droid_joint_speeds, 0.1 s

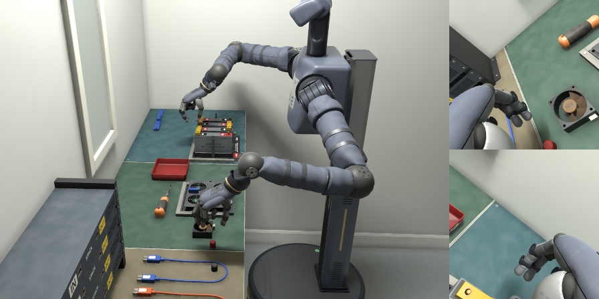R joints 87 40 -90 120 50 -84 83, 514 -104 143, 2 0 -100, 100 -1 2, 26, tips 15 27 124, 24 67 126, 7 67 125, -10 40 66, -22 39 59. L joints -35 59 46 109 71 -67 -5, 398 540 89, 0 0 -100, -100 1 0, 42, tips 15 -19 124, 24 -75 126, 6 -75 125, -10 -41 66, -21 -39 59. Torso joints 713. Base. Camera 339 1644 874, 2 -89 -45, -100 -3 0

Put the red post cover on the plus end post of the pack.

[0.21, 0.27, -0.11, -0.44, 0.25, 0.48, -0.55, 0.73, 0.000, 0.000, 0.000, 0.000, 0.000, 0.000, 0.000, 0.000, 0.000, 0.000, 0.000, 0.000, 0.000, 0.000, 0.000, 0.01, -0.06, -0.20, -0.17, 0.05, 0.20, -0.24, 0.56, 0.000, 0.000, 0.000, 0.000, 0.000, 0.000, 0.000, 0.000, 0.000, 0.000, 0.000, 0.000, 0.000, 0.000, 0.000, -0.029, 0.000, 0.000, 0.00]
